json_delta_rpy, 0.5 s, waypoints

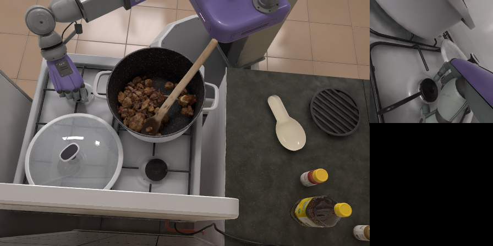R 618 201 -18, 14 8 -99, -12 99 7, 30, tips 15 12 110, 15 82 109, 7 33 78, -8 29 69, -18 31 59. Camera 546 645 825, -20 -25 -95, -90 44 7

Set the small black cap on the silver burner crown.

{"arm": {"position": {"x": 0.4, "y": -0.5, "z": 27.4}, "rotation": {"roll": 0.1, "pitch": -2.6, "yaw": 0.6}, "grip": 0.33, "thumb": {"thumb_x": 0.0, "thumb_y": 0.2, "thumb_z": -0.5}, "index": {"index_x": 0.0, "index_y": 0.2, "index_z": 0.4}, "middle": {"middle_x": -1.0, "middle_y": 2.5, "middle_z": 8.0}, "ring": {"ring_x": -0.7, "ring_y": 2.2, "ring_z": 8.9}, "little": {"little_x": 0.0, "little_y": 0.0, "little_z": 8.6}}}
